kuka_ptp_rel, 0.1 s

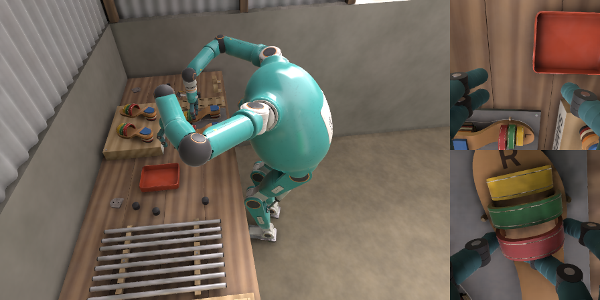R joints 103 54 -79 109 -93 83 -23, 464 -100 49, 1 -1 -100, 18 -98 1, 34, tips 0 -33 145, 12 43 147, -12 -7 142. L joints 117 98 -78 127 -70 90 74, 385 294 200, -1 0 -100, 95 32 -1, 73, tips 0 46 145, 12 -44 146, -12 -44 147. Torso joints 405. Base. Camera -45 1010 956, 21 -67 -71, -97 -25 -4

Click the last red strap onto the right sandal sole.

R: PTP_REL {A1 -0.34, A2 -0.17, A3 -0.18, A4 -0.14, A5 -0.40, A6 -0.27, A7 -0.02}
R: GRIP(19.8)
L: GRIP(72.6)
